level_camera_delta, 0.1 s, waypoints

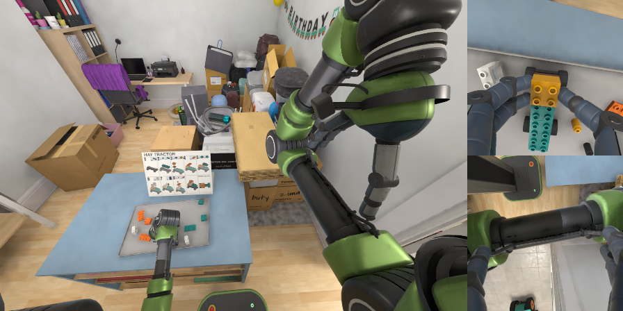R 179 202 175, 0 100 0, -8 0 100, 126, tips 0 -75 146, 12 74 147, -12 74 147. L -325 857 265, 5 100 1, -98 5 -17, 26, tips 0 21 144, 12 -21 146, -12 -22 146. Base. Camera 1703, 0 70 72, 100 0 0

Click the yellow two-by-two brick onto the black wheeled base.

R500501500 L500501500500500500485t500480492i500517494m500517494 B500499500
